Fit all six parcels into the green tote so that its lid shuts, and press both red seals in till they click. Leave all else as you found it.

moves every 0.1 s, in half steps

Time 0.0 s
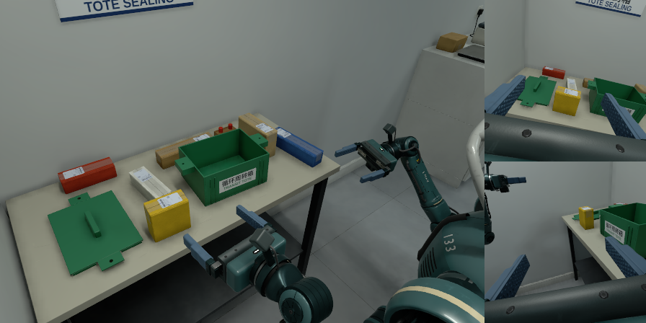C537 R580650447408507460460492591110e669699432 L488616359434507575575505566110e524679282

hold
R500494500
R500486500
R500476500
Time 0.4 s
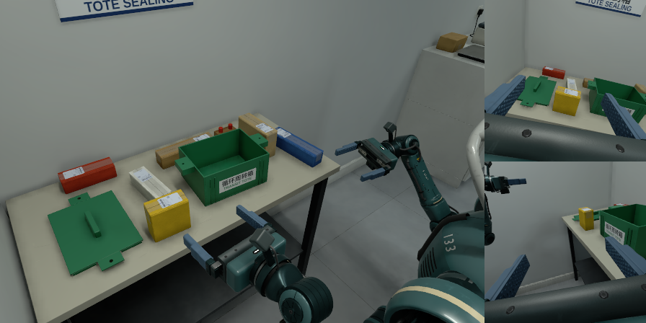C537 R580648447408507460460492591110e669699433 L488616359434506575575505566110e524679282

R500468500
R500470500
R500476500
R500486500
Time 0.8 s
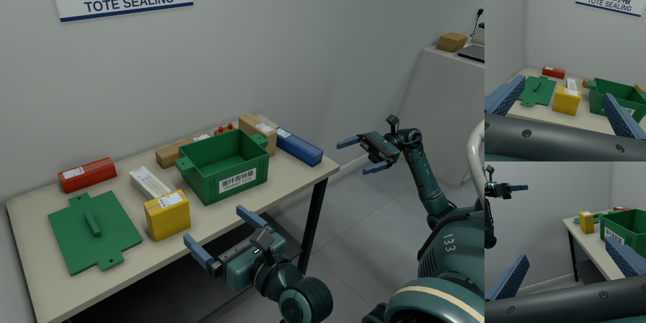C537 R580642447408507460460492591110e667696437 L488616359434506575575505566110e524679282

hold
R500498500
hold
hold
B504500506
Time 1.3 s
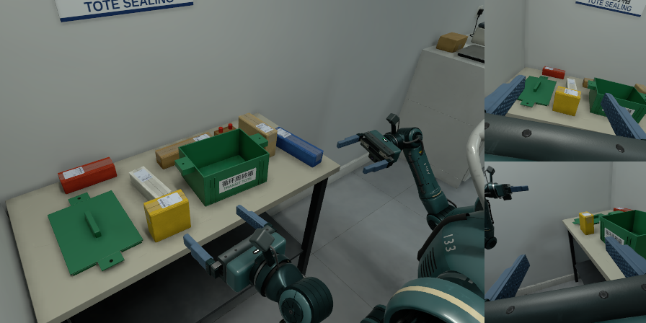C537 R580641447409507460460492591110e667695437 L488616359434506575575505566110e524679282

B515500521
B527501538
B536502549
B537502550
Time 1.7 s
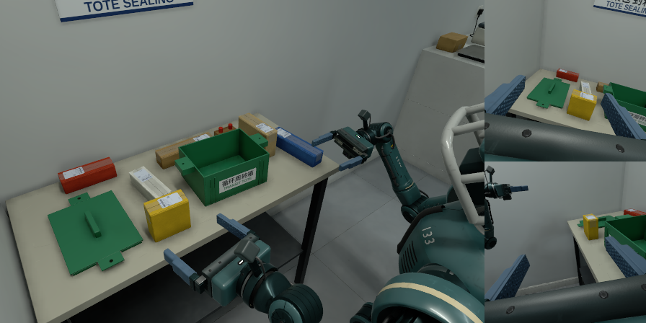C537 R559642449414507450449492586110e650695448 L478616350426507566567505574110e523679279

B530502542
R501500499 B518501526
hold
B499500500
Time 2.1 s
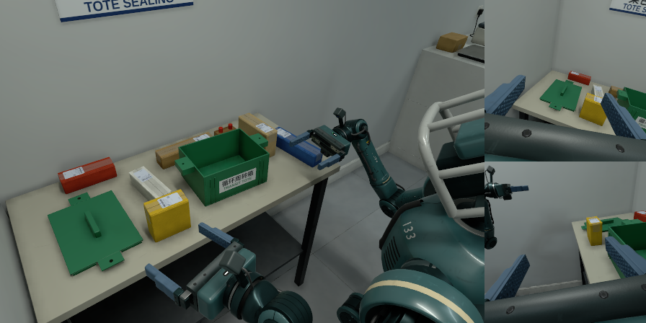C537 R547642449418507444443492582110e634695456 L473616345421507561562505579110e522679276

B500500501
B502500504
B504500505
B505500506
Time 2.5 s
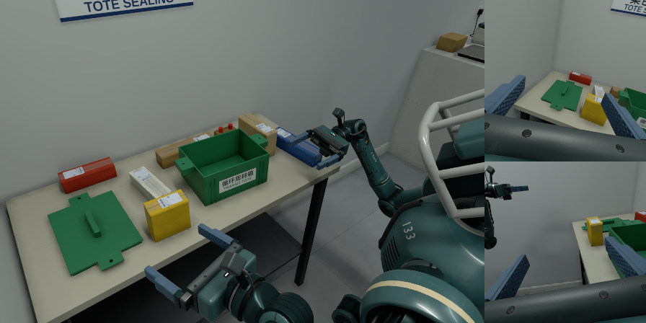C537 R546642448418507443443492582110e633696456 L473616344421506560561505579110e523679276

B506500507
R500500500 B506500509
B507500510
B507500510
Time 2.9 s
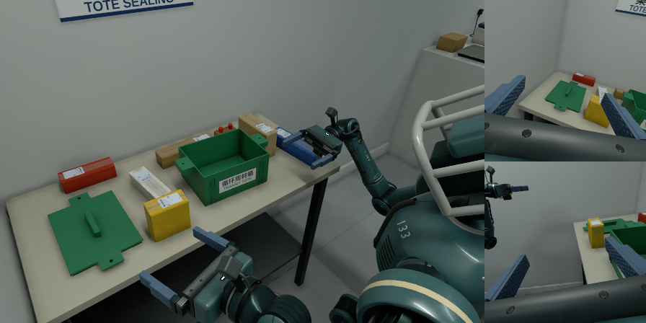C537 R541642448420507441440492580110e628696458 L471616342419506558559505581110e523679275

B508501511
B509501512
B509500513
B509500514
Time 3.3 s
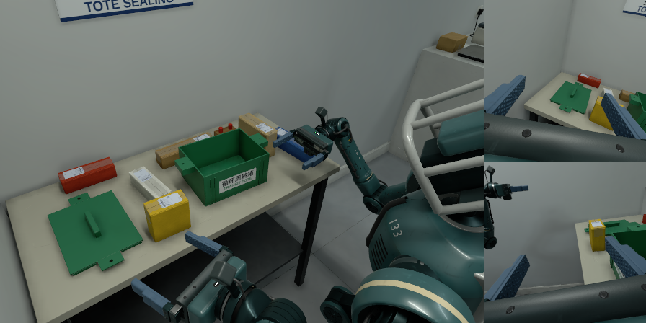C537 R534642448422507438437492578110e622696461 L468616339417507555555505583110e522679274

B510500514
B511500514
B511500515
B510500515
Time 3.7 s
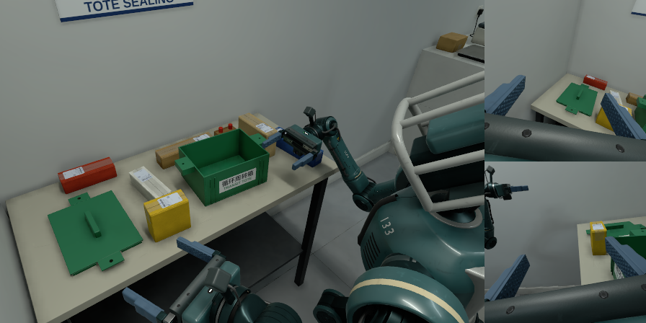C537 R526642447425507434434492575110e613696464 L465616335414507551552505585110e523679273

B510501515
B511501515
B511500514
B510500514
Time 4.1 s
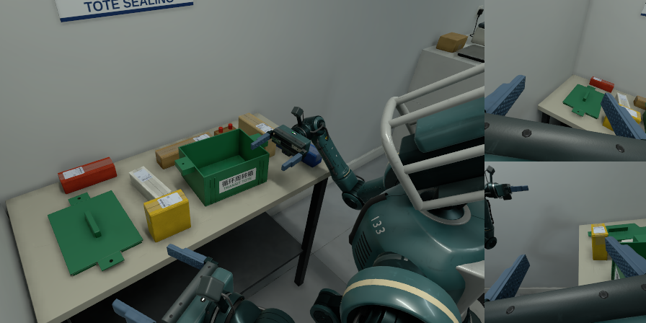C537 R518642445428507431431492572110e604696466 L462616331412507547548505588110e523679271

B510500514
B509500514
B509500513
B509500512
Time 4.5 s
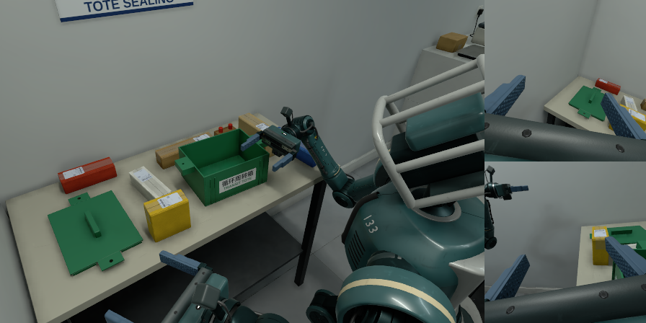C537 R512642443431507428428492569110e596696468 L460616327410506544544505590110e523679270

B508500511
B507501510
B507501509
B506500509
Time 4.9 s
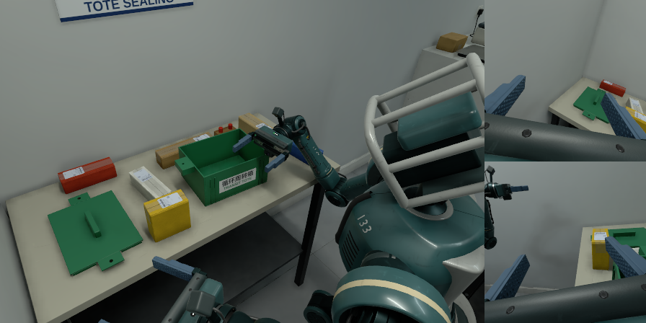C537 R506642442433507426426492566110e590696469 L458616324409507541541505591110e523679269

B505500508
B504500506
B504500504
B503500503
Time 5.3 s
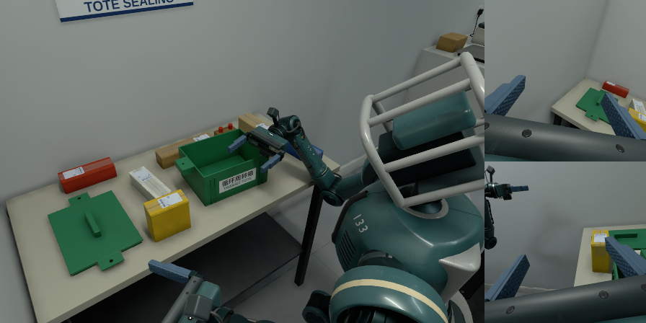C537 R503642441434507425425492565110e586696470 L458616322408507539540505592110e523679268

B502500503
hold
hold
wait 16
R500498500 L500498500
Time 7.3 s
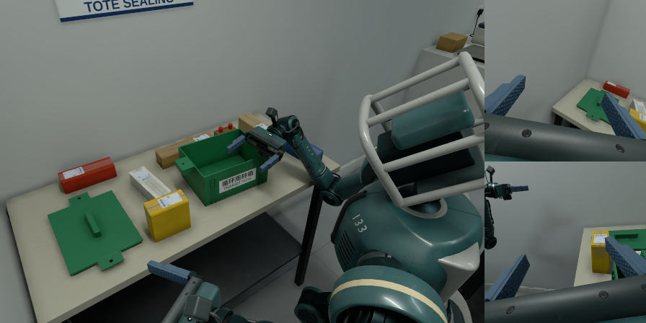C537 R503642441435507425424492565110e585696470 L458616322408507539539505592110e523679268

R500486500e500486500 L500486500e500486500
R500468500e500468500 L500468500e500468500
R500456500e499456501 L500454500e499456499
R500452500e497454503 L500452500e496450498
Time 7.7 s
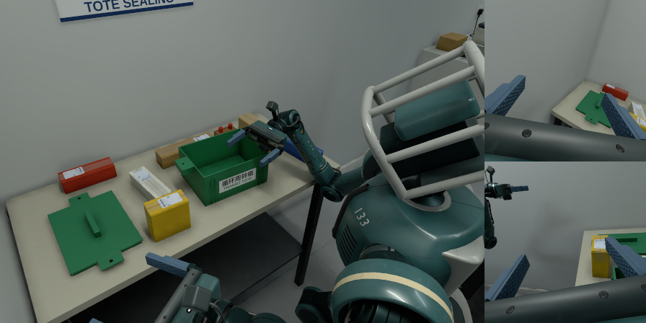C537 R503635441435507425424492565110e585689470 L458610322408506539539505592110e522673268

R500452500e497456503 L500454500e497452497
R500460500e500460500 L500460500e500460500
R500476500e506470495 L500474500e508476506
hold
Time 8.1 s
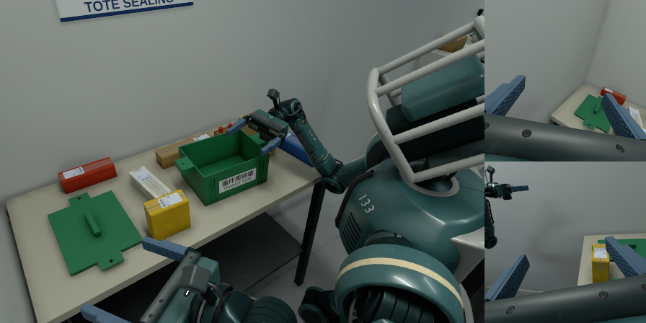C537 R503627441435507425424492565110e585681470 L458601322408507539539505592110e523664268

hold
hold
hold
hold
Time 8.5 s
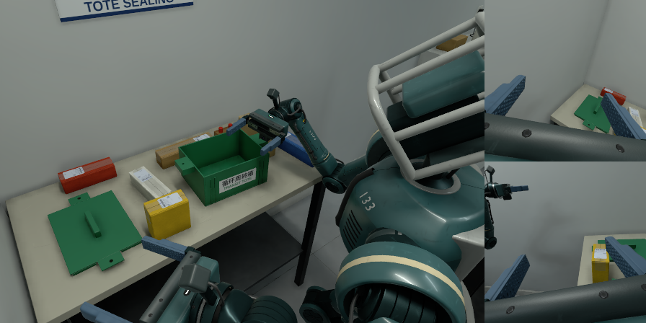C537 R503627441435507425424492565110e585681470 L458601322408506539539505592110e523664268

R504498513503506495466
R505496530509512486500
R510492553518520478500
R516490575525528467500
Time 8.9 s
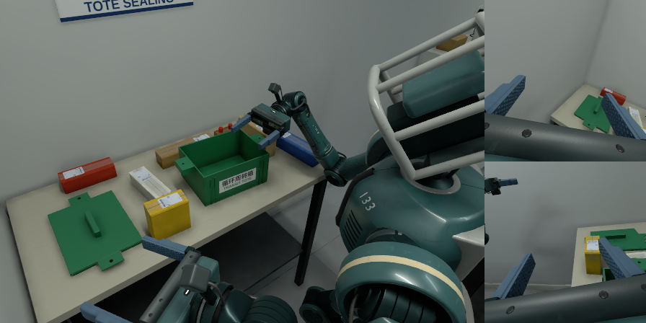C537 R504626448429519432430494571088e587675477 L457601322408507539539505592110e523664268

R519488587528532462500
R520488592528534459500e514414570
R522490590524534457500e508412557
R524488593522536456500e507408550
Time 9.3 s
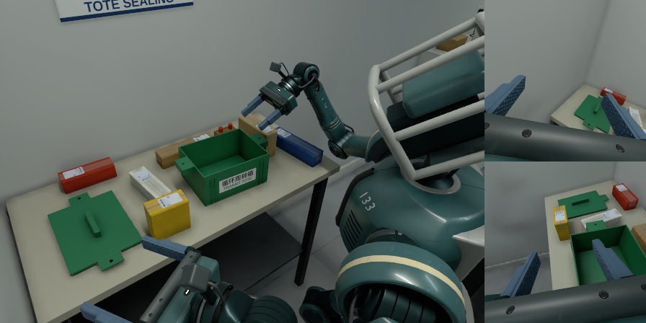C537 R509623467427553457448498586076e591657492 L457601322408506539539505592110e523664268

R527486594519536456500e517402546
R530488591515536457500e529396541
R539498586511538461500e548408532
R547510576508542466500e560428522
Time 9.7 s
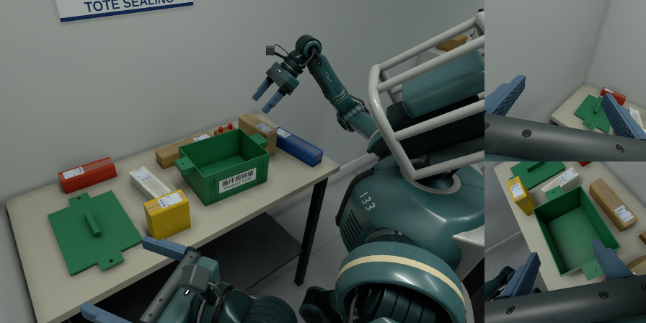C537 R516621487440578484474500597076e598636501 L457601322408506539539505592110e523664268

R556526565506544473500e573448513
R563538559502546482500e586466503
R571552549501550489500e614468492
R577562541499552493500
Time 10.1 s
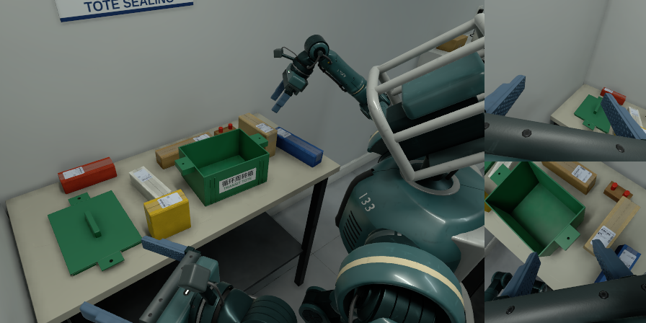C537 R530630501451587505510500599076e618626502 L457601322408507539539505592110e523664268

R579564534499550496500
R580566536500550497500e628388442
R583566536500552497500e597406437
R584566537499554499500
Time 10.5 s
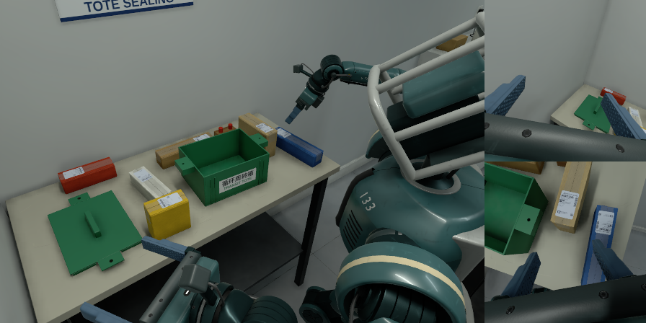C537 R548644508458588523547499588076e645606491 L458601322408506539539505592110e523664268

R577562536499550499500
R569554529499542499500
R550538523499530499500
R530522513499518499500
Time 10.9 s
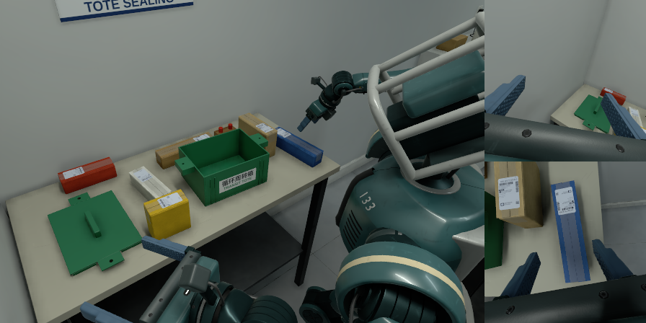C537 R562656515468588534572500569076e653597482 L458601322408506539539505592110e523664268

R514512506501510499500
hold
R500500500500500500500
hold
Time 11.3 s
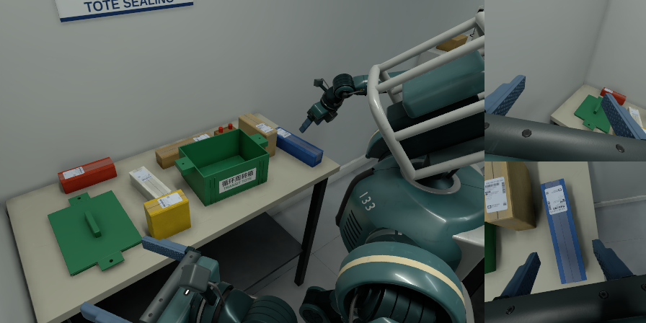C537 R564658516469588535575500566076e654596481 L457601322408507539539505592110e523664268

hold
R496510504
R490524509
R482544516499498499500
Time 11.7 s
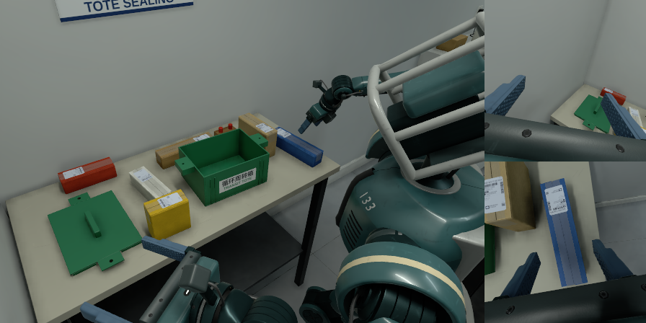C537 R563660517469588535575500566076e652597483 L458601322408506539539505592110e523664268

R476558521
R473564524
R476562524500500500497
R480552520
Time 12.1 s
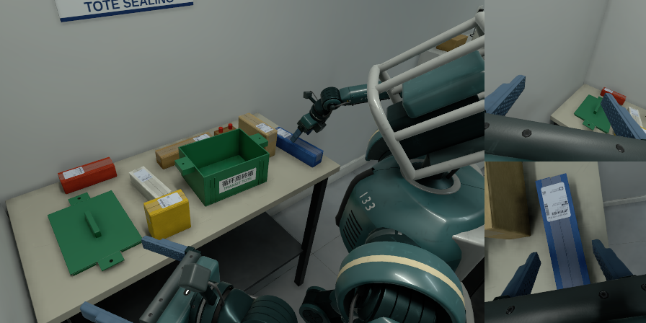C537 R558673522470589534574500567073e646603490 L457601322408507539539505592110e523664268

R483542517500500500497
R489530512
R495518507501500501497
R498508504
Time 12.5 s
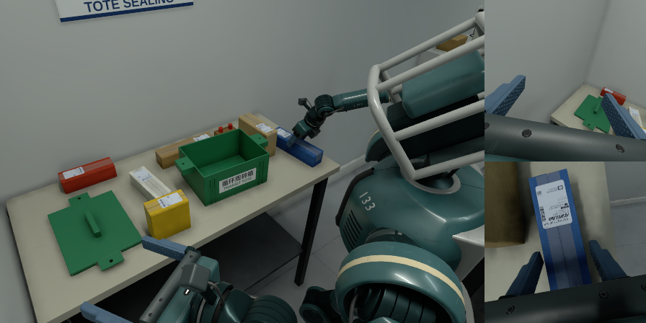C537 R555681524469589534574500567067e642607493 L457601322408507539539505592110e523664268

R499502501500500500500
hold
R500498500500500500497
hold
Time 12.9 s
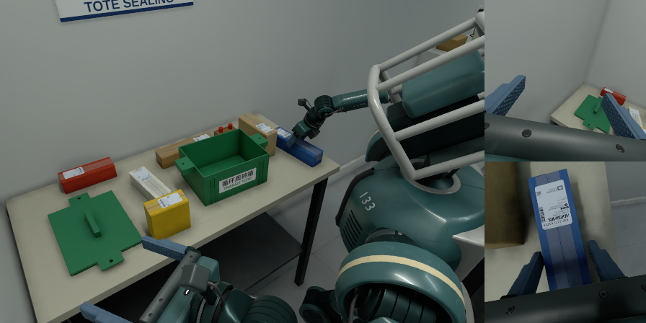C537 R555681525470589534574500567064e642608493 L458601322408507539539505592110e523664268

R500500500500500500497
hold
R500500500500500500497
hold
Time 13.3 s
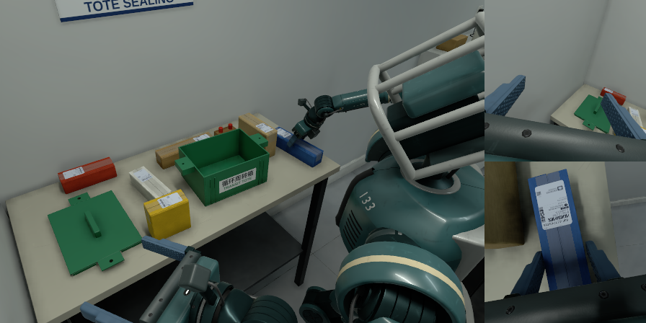C537 R555681525469589534574500567058e642608493 L458601322408507539539505592110e523664268

R500500500500500500497
hold
R500500500500500500497
hold
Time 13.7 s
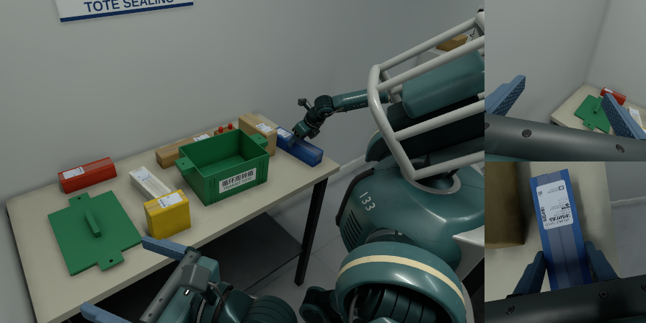C537 R555681525469589534574500567054e642608493 L458601322408507539539505592110e523664268

R500500500500500500497
hold
R500500500500500500497
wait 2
R500488500
R500474500
R500450500
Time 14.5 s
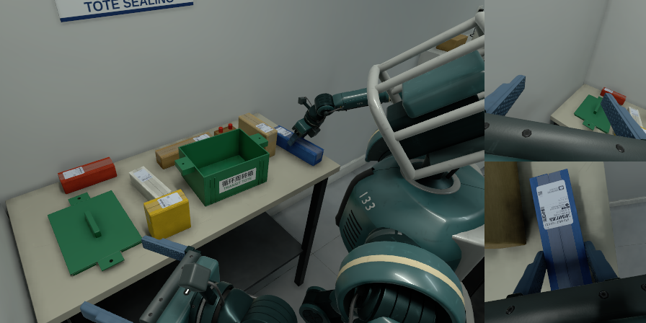C537 R555678525469589534574500567054e643607492 L457601322408507539539505592110e523664268

R500430500
R500418500
R499416499500498500500
R489416494499492501500
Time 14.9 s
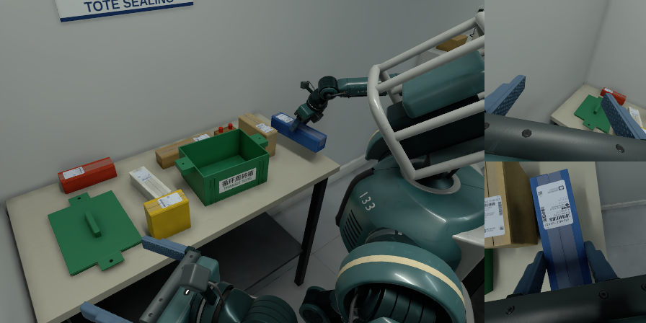C537 R555662524469589534574500567054e645604490 L458601322408506539539505592110e523664268

R475418487497484503500
R459424478496474504500e478536520
R442426471494466505500e454554533
R430434463491460505500
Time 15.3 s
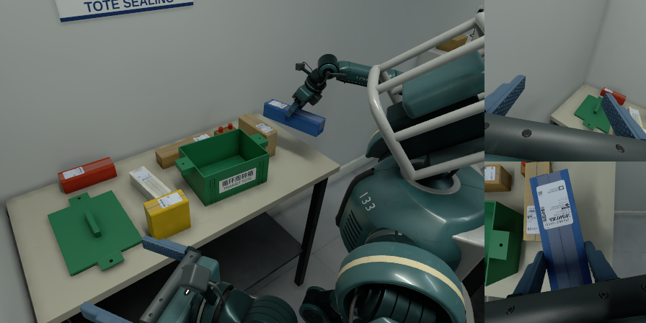C537 R547644520462589524561504579054e640611494 L458601322408506539539505592110e523664268

R423444459491456505500
R420458459491456505500
R418468456491456505500
R415480453490456504500
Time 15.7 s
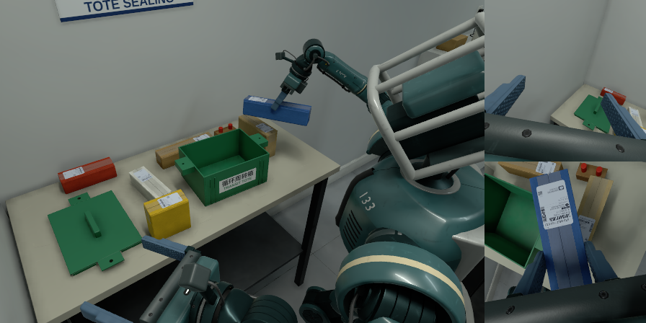C537 R529635511454589503530512594054e616628502 L458601322408507539539505592110e523664268

R411490451489456502500
R409498450489456502500
R408504448489456502500
R408510448489456502500
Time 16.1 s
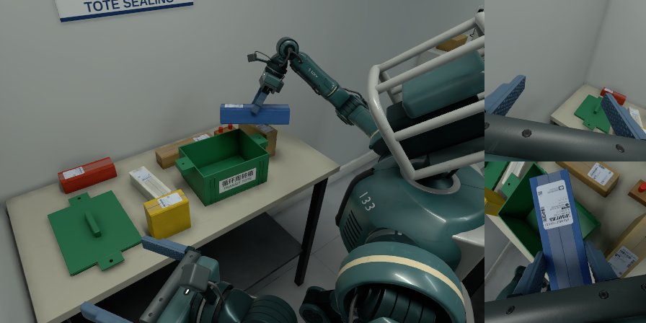C537 R509634500457588480497521598054e591632501 L458601322408507539539505592110e523664268

R409516450490456501500e412490477
R414520451490458501500e415478474
R418522453489458499500
R427522460492462500500
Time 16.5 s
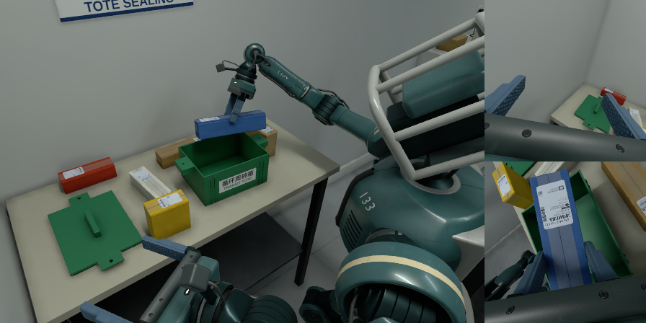C537 R489639489468585459465529589054e570629494 L458601322408507539539505592110e523664268

R439522468494470500500
R459516478494480500500
R475508487497488500500
R490502495
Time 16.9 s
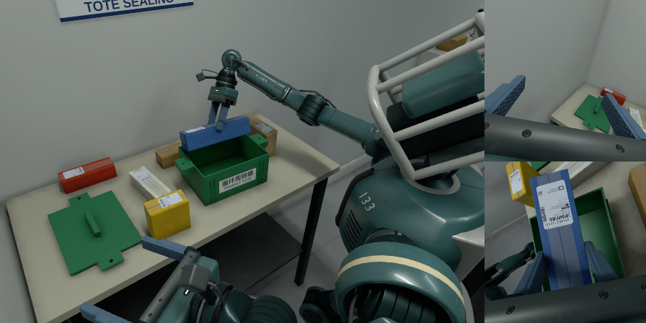C537 R480642483477584451450533580054e558625487 L457601322408507539539505592110e523664268

R499500499500498500500
R500500500
hold
hold
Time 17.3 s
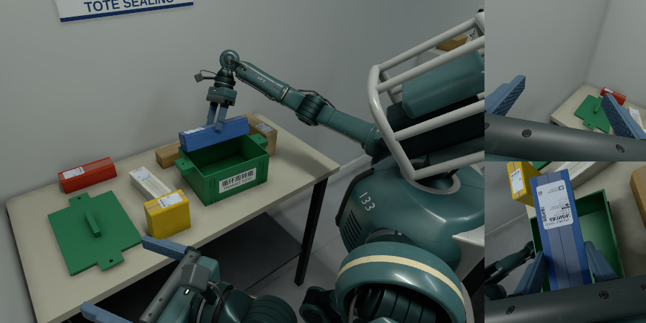C537 R479642483477584451450533580054e557625486 L457601322408507539539505592110e523664268

R507500496
R513500491500502497500
R524502479502502496500e522510518
R534502469503500495500e534512523
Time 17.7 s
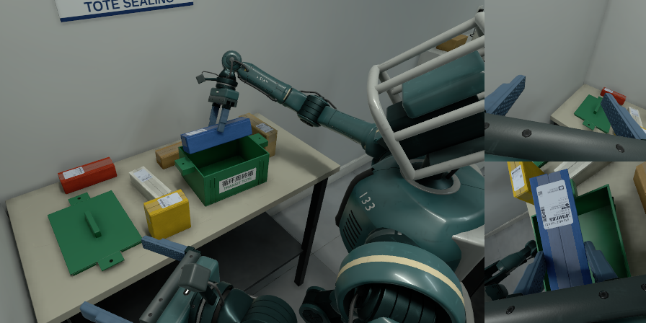C537 R482643481478585452451533581054e560627488 L457601322408507539539505592110e523664268

R542504463503500492500e537510523
R543504461503500492500e540504523
R534504469503500495500e532504517
R524504479502500496500e519504510
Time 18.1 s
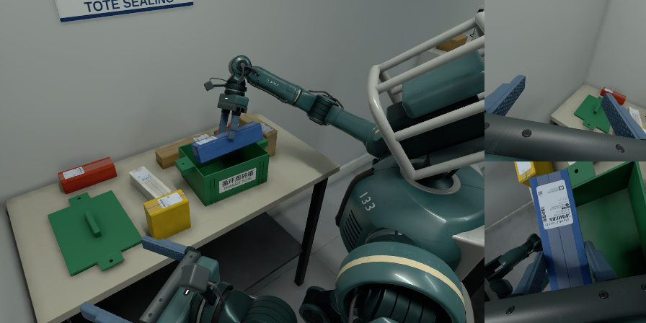C537 R490644473482587454453533582054e568628493 L458601322408506539539505592110e523664268

R512514489
R502524496
R492524497
R489520494
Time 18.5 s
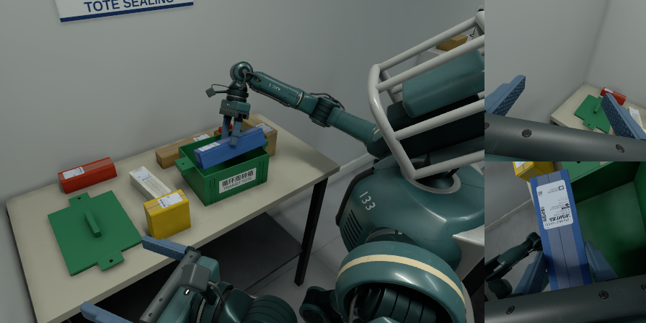C537 R491648471483587455453533582054e569631494 L457601322408507539539505592110e523664268

R493522495497500503500
R500528500495500507500
R507538502495500510500
R510546502494500511500
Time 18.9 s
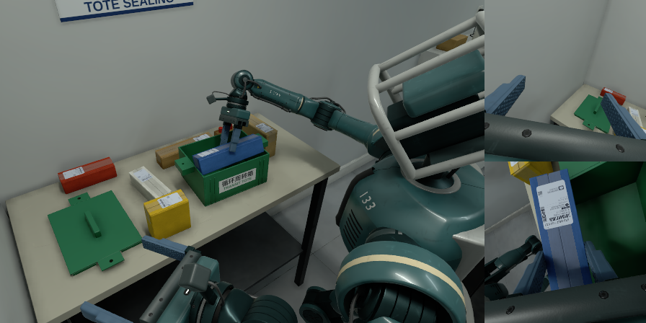C537 R491655471479585452451533581054e573635494 L458601322408507539539505592110e523664268

R507556502
R503564500
R501566499
R501562499
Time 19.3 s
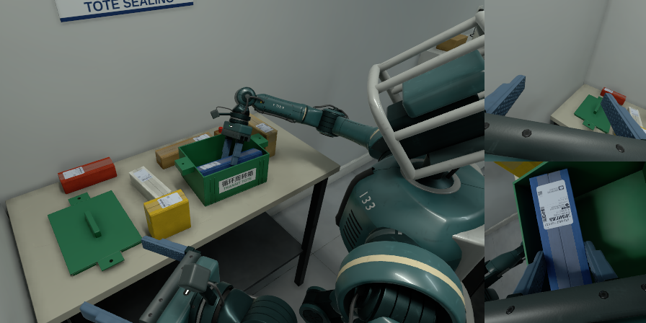C537 R492669471477584451450533580054e577641495 L457601322408507539539505592110e523664268

R501550499
R501536499
R500520500
R500510500
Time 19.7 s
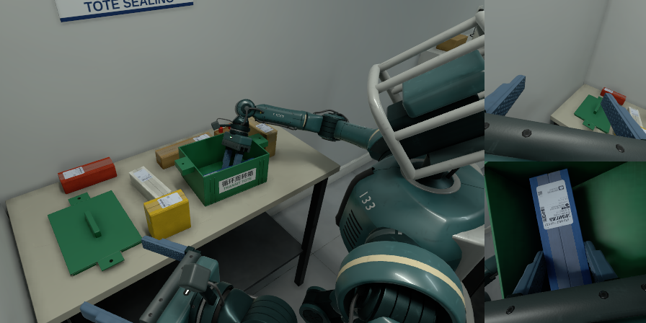C537 R492678471477584451450533580054e579645494 L457601322408507539539505592110e523664268

hold
hold
R500500500499502501500
hold
